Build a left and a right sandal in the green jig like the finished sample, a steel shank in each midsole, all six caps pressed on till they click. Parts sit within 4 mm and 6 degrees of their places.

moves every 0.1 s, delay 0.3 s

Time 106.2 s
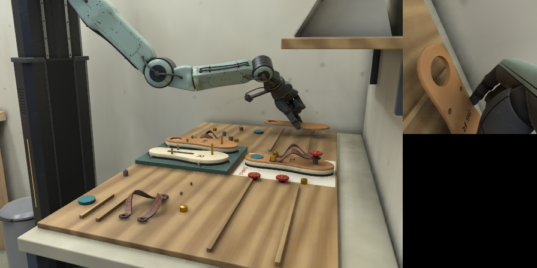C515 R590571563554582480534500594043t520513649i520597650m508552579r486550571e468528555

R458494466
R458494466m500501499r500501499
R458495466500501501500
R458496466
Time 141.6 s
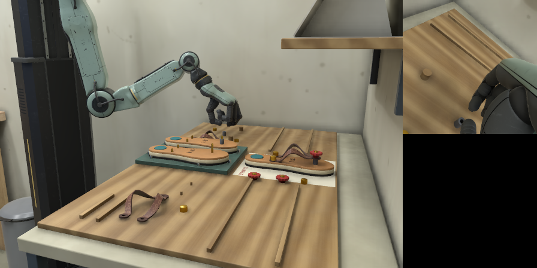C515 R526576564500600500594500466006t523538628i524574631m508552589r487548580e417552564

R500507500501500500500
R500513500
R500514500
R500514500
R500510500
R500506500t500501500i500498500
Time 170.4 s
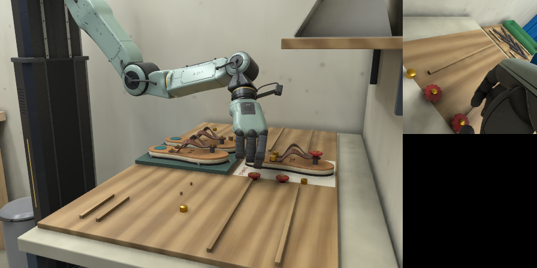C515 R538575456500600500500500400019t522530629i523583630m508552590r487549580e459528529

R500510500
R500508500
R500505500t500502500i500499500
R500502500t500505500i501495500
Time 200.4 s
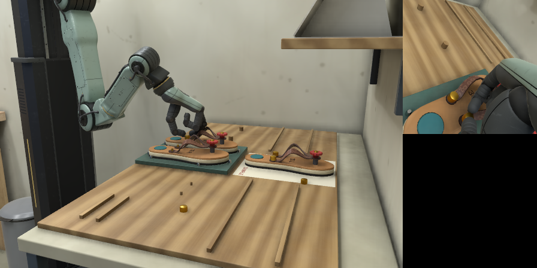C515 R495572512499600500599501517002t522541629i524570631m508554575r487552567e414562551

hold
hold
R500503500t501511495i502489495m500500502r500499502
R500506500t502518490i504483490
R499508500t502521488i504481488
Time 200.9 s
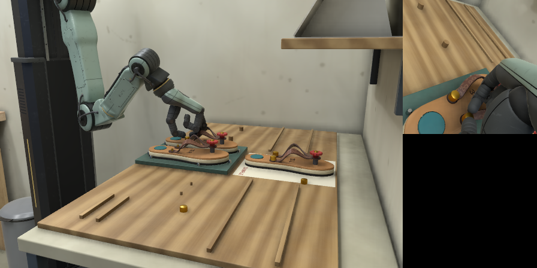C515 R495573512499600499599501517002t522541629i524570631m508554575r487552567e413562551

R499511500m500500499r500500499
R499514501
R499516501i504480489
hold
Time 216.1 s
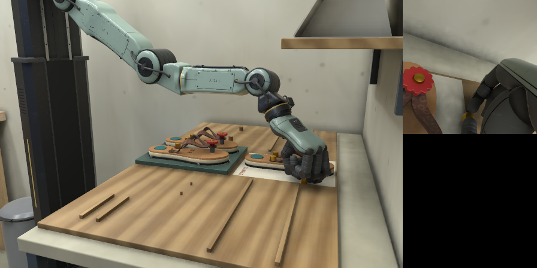C515 R567583449500600500564500423001t522541628i525570630m508552586r487549576e472518516

R494478503500501500500t501504498i501496498m500500496r500501497
R488472506500502500500t501503499i501498499r500501497
R482472509500503500500m500501499r500501498
R476475511501504500500i500497499r500501499
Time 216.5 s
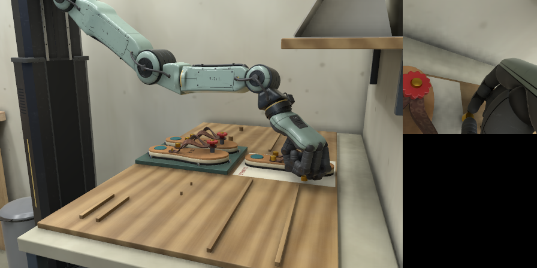C515 R566579449500600500563500423001t522541629i524570630m508552581r487549572e471520517

R472479513501505501500t500505498i500496498m500501499r500501499
R468482515500506501500t501505498m500501498r500501498
R464484517500506501500t501506497i501495497
R459487519501507501500m500500498r500501499
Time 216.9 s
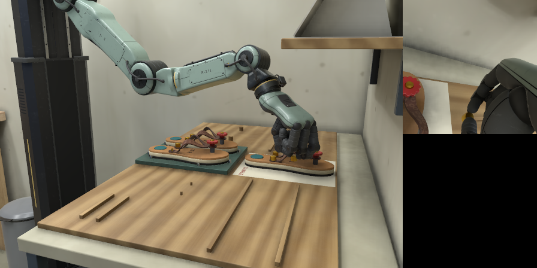C515 R557567453501600500559499419001t522541629i524570631m508553579r487550570e464530521

R456489520501508501500t501507497i501494498r500501499
R455492521501509501500
R454494521501509502500
R453496521501508502500
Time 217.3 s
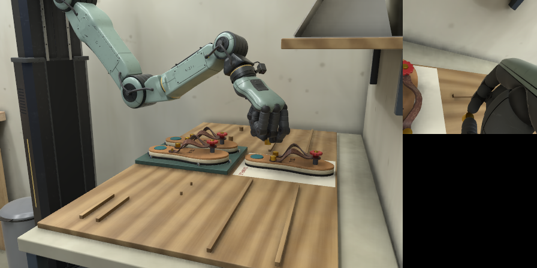C515 R538559462502600499549498413001t522541629i524570630m508554576r487552568e454541528

R454498522501508501500
R453500522501509501500
R453502521501509502500
R454505521501509502500
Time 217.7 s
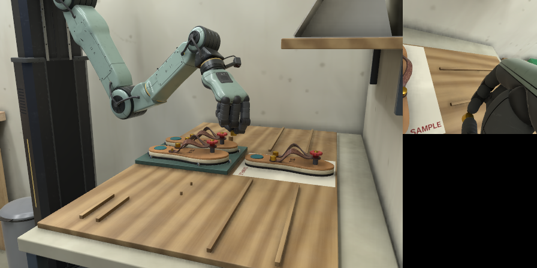C515 R520557470502600499539499408001t522541629i524570631m508554576r487552567e443551536

R454509521501509502500
R458512520500508501500
R463515517500506501500
R473517512501505501500
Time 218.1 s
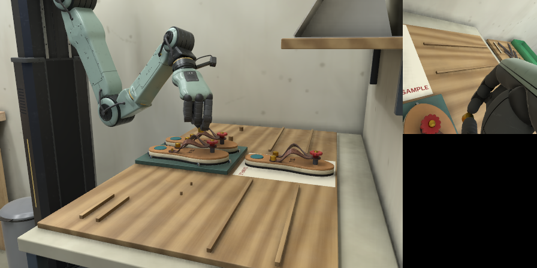C515 R499558479501600499526499404001t522541629i524570631m508554576r487552567e430558544

R484517507501503501500
R493512503t501506497i501495497
Rt501504498i500497498
R500501500500501501500t501503499m500500502r500499502
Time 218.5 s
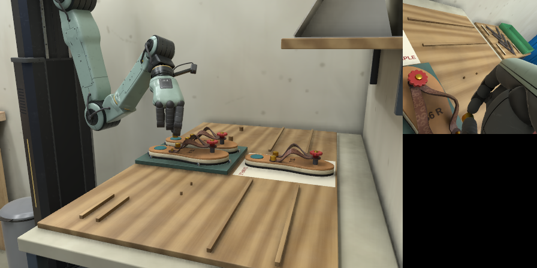C515 R484566486501600500517499402001t522541629i524570631m508554576r487552567e418562552

Rm500499503r500499503
Rm500499503r500499503
R500505500i500498499m500500503
R501511500
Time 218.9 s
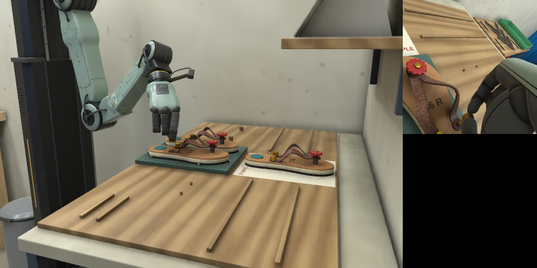C515 R484567486500600500517500401001t522541629i524570631m508554577r487551569e417562552

R501512500500499500500
R500510500
R500507500
R500504500
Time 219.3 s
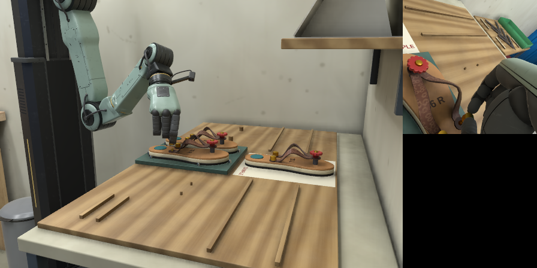C515 R484571486500600500517500401001t522541629i524570631m508553580r487551571e415562554

R500502500
hold
hold
R500503501t501504498i501497499r500499501
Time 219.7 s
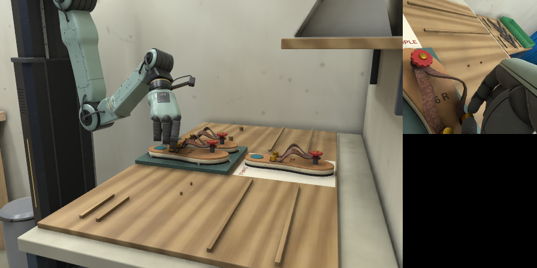C515 R484573486500600500517500402001t522541629i524570631m508553581r487551571e414562554

R500506501t501507496i501494497
R500509500t502511495i502490496m500500499r500500499
R500511500t502513494i502488494m500500497r500501498
R500513501t503516493i503486493r500501497
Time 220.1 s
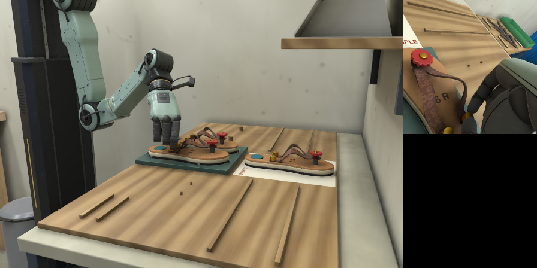C515 R484573486500600500517500402001t522541629i524570631m508553581r487550571e414562555

R500515501t502517492i503484492m500500497r500501498
R500515501t503519491i503482490r500501498
Rt503521490i502480489
Rm500501499
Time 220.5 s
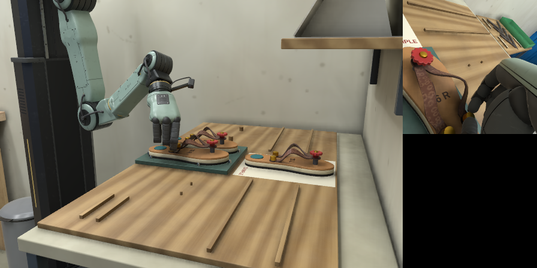C515 R484574486501600499517499401001t523542627i527570630m508553577r487551569e413563555

Rt504521491
R499513501t503516494i503484493
R500508500t501505498i501494498m500499500
R500504500t500499500i500499500
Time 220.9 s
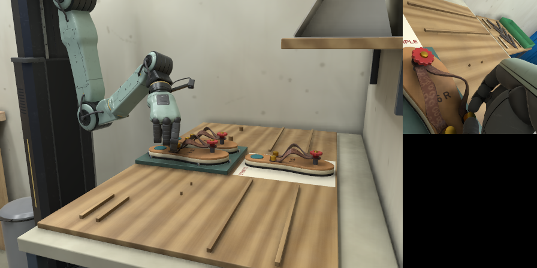C515 R484574486501600499517498402002t521541627i524571630m508554576r487552568e413563555

R500503500i500501500
Rt500499500i500502500
Rt500499500
hold
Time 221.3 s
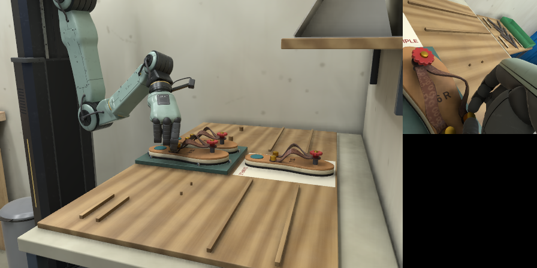C515 R484574486500600500517500402002t520541626i524570630m508553576r487552568e413563555

R500500500t500499500
R500499500t500498500i500501500
R500494500
R501486500
R506476500500498500500t501495501i499506500m500499506r500498505
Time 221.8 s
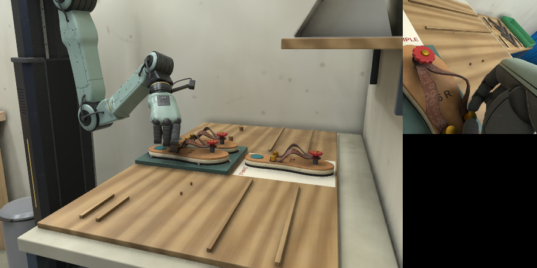C515 R484575486500600500517500402005t520539626i524572630m508553576r487552568e413563555

R512469499501496500500t501491502i498510501m500498509r500499506
R521467499501492500500t501489503i498511500m500500510r500499506
R527467500500487500500t501493501i499507500m499501507r500499506
R522473505500485501500r500499505
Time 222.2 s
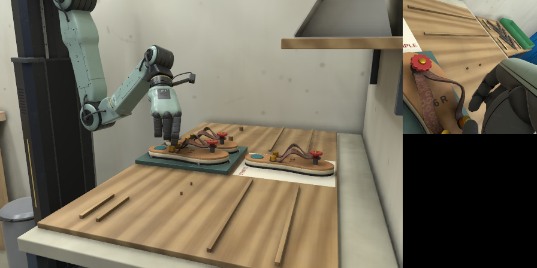C515 R486567486500600500519500402010t521535627i524577630m508552579r487550570e420561551

R511480510500484500500m500500502r500499504
R495486516500483499500
R480490521500484500500m500500501
R472494522500486500500r500500501
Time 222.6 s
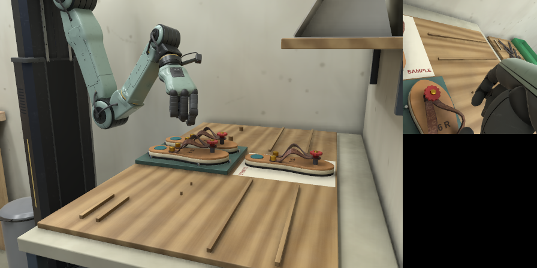C515 R496554488499600500538500408023t522527628i522585630m508553588r487549578e430558545

R472497521501489500500
R477500516501492500500
R484501511501495500500
R492501505
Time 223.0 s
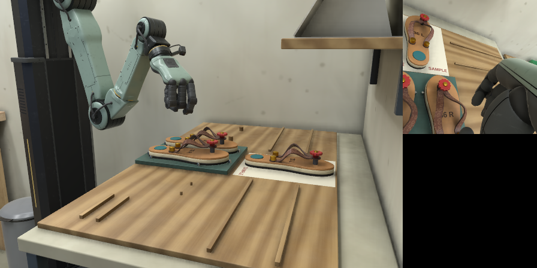C515 R487549496500600499559499419023t522527628i522586630m508553589r487549579e421561549

R497501501
hold
hold
hold
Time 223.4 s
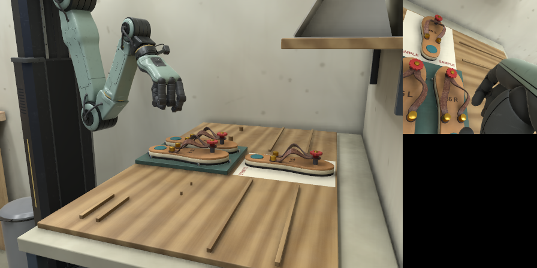C515 R481550500500600500564500423023t522527628i522586630m508553589r487549580e417562551

hold
hold
hold
hold
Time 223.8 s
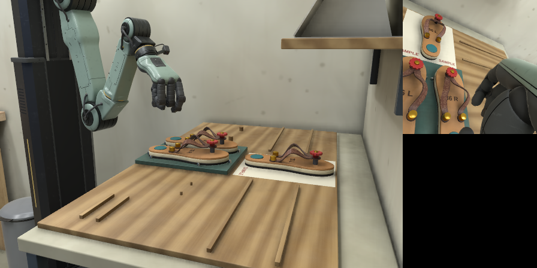C515 R481550500500600500564500423023t522527628i522586630m508553589r487549580e417562551

hold
hold
hold
hold
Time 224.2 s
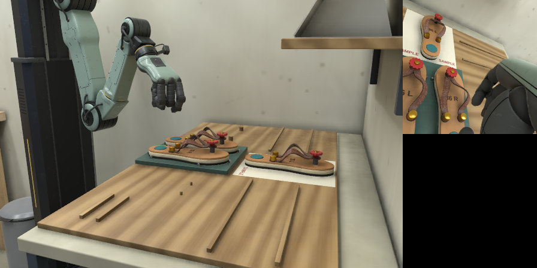C515 R481550500500600500564500423023t522527628i522586630m508553589r487549580e417562551

done
